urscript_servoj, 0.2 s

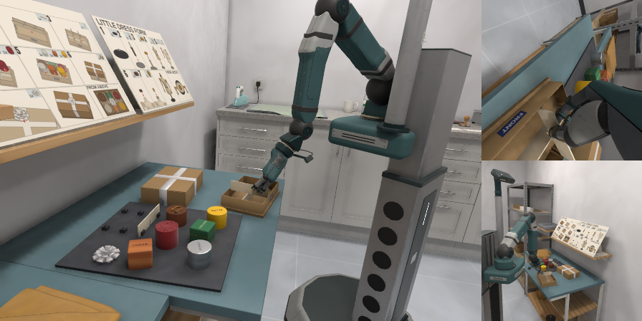R joints -70 44 133 -36 -60, 232 408 67, 58 7 -81, -41 89 -21, 0, tips 16 41 124, 22 53 123, 4 52 120. Torso joints 680. Base. Camera -383 1076 439, 69 -65 -30, -67 -74 6
servoj([-1.2209, 0.7706, 2.3217, -0.6329, -1.0423])
rq_move(255)
set_thumb([0.016, 0.041, 0.124])
set_index([0.022, 0.053, 0.123])
set_middle([0.004, 0.052, 0.120])
set_torso([0.680])
set_base([0.000, 0.000, 0.0000])

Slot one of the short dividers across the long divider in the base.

servoj([-1.2215, 0.7954, 2.2941, -0.6019, -1.0400])
set_thumb([0.017, 0.057, 0.118])
set_index([0.021, 0.044, 0.118])
set_middle([0.005, 0.044, 0.115])
set_base([0.000, 0.000, -0.0001])
